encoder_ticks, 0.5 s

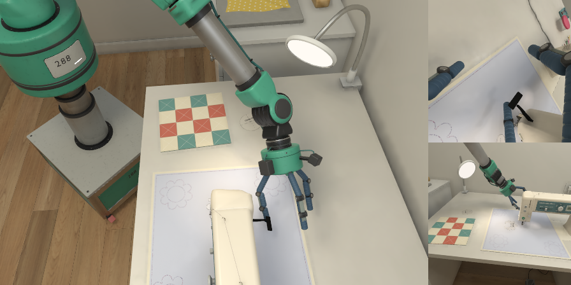R joints -11 67 3 67 99 -32 22, 1111 45 85, 62 -41 -67, 56 -37 74, 128. Torso joints 167. Camera 1226 -342 951, -42 41 -81, 74 67 -5
1928,2808,2077,2805,3177,1689,2299,128,167

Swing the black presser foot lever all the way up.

1926,2797,2072,2809,3197,1686,2276,128,167
